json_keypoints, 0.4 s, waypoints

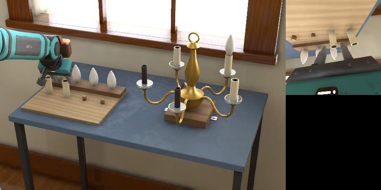R 684 78 98, 56 7 -82, -13 99 0, 44. Base. Camera -699 -711 912, 82 28 -49, 32 -95 -1
{"arm": {"points": [616.9, 69.3, 196.4, 688.5, 46.5, 97.5, 680.3, 110.0, 97.6]}, "base": [0.0, 0.0, 0.000]}

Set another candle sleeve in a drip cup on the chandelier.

{"arm": {"points": [641.9, 72.0, 158.5, 713.3, 49.1, 59.5, 705.2, 112.6, 59.7]}}
